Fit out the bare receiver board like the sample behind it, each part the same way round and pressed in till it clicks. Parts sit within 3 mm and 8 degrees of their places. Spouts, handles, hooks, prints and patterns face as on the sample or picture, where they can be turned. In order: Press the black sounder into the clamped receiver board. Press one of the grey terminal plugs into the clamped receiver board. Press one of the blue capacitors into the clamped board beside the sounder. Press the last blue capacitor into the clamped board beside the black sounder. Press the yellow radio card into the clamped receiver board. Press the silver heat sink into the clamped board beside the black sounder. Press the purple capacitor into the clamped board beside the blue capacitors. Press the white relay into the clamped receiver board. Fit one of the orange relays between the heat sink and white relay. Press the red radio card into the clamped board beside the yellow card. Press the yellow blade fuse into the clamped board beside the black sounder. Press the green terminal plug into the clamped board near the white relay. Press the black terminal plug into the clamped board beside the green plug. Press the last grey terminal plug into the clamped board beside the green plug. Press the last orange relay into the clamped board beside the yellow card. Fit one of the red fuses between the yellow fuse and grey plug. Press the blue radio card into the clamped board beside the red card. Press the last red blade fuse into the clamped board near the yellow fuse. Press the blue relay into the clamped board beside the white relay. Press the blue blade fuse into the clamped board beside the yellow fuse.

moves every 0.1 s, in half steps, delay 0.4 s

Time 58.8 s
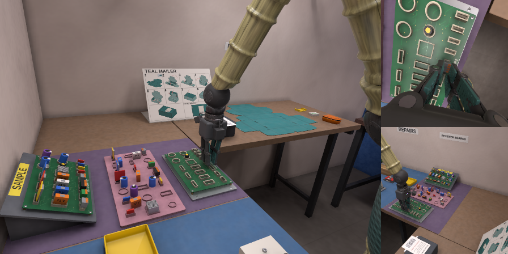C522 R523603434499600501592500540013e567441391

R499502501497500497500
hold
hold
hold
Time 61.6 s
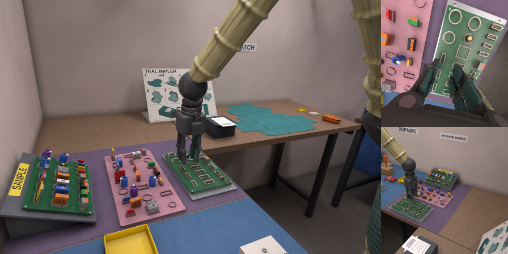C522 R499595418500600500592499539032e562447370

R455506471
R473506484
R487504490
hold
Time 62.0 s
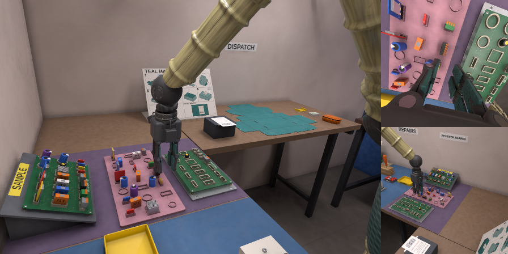C522 R482597407501600501592499538032e556453369

R500500500
hold
hold
R499506499500502500500
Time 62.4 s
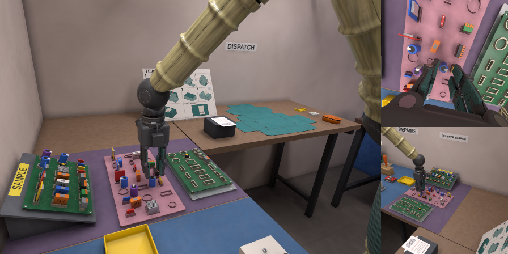C522 R476598404500600500592499538032e554455369

R499516499
R500524500
R500522500
R500516500
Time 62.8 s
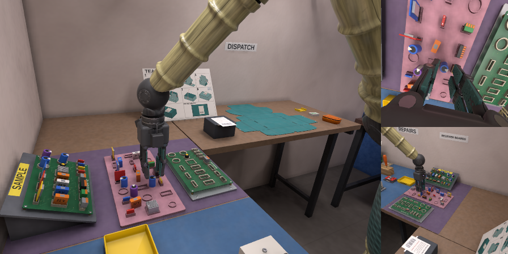C522 R476598404500600500592500538032e554455369

R500510500
R500506500
hold
hold
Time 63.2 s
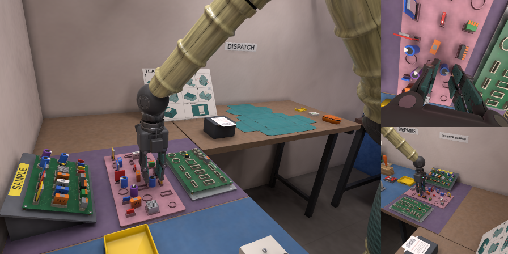C522 R476603404500600500593500537032e552457370

R500500500500500500468
hold
hold
hold
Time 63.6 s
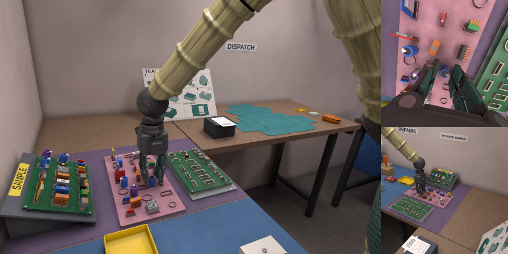C522 R476604404500600500593500537032e551457370

hold
R501492499
R501480499
R503472503
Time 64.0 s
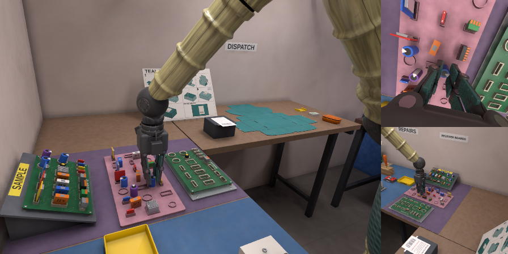C522 R476604404500600500593500537017e551457370

R504468507500498500500
R511470520500494500500
R522476540500490500500
R532484561500486500500
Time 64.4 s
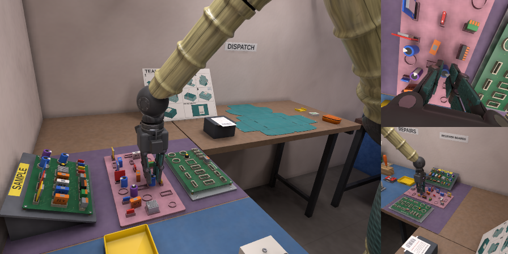C522 R476601404500600500593500537017e553456370

R537490573500484500500
R540498575500482500500
R542504577500480500500
R540508573500482500500
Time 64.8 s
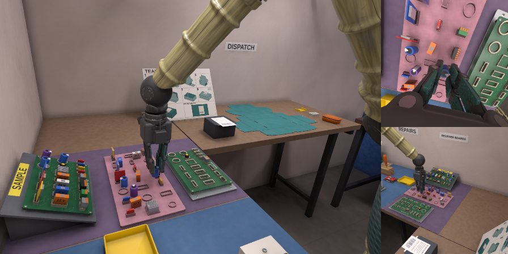C522 R480596410500600500591500543017e557451376

R536510568501484499500
R528510554501488499500
R518508533500492500500
R510504516
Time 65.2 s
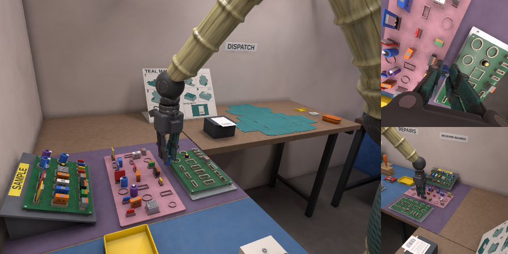C522 R488596427500600500584501555017e560447392

hold
R500500500
hold
hold
